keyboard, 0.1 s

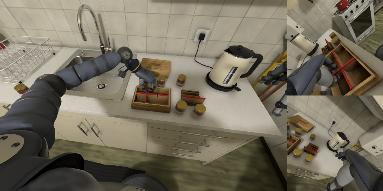R 344 241 210, 0 100 0, 35 0 93, 96, tips 15 -12 123, 21 106 124, 4 106 125, -13 107 122, -28 104 102. L 21 479 445, 4 100 0, -97 4 22, 4, tips 15 -36 124, 23 -55 125, 6 -54 126, -10 -43 56, -22 -42 51. Camera 533, 0 76 65, 100 0 0

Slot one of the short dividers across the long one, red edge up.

L> d2 r15 q1 z8 thumb 0 2 0 index 0 -2 0 middle 0 -3 0 ring 0 0 2 little 0 0 2
